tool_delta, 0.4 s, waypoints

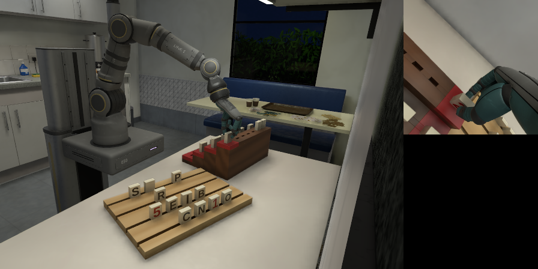R 100 270 808, -10 99 10, 76 14 -63, 10, tips 13 24 104, 13 54 105, 6 38 54. Base. Camera 1274, 1 32 95, 100 -4 0

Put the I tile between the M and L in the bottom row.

R501497481501500500501t500500500i499501500m500499506 B500500500
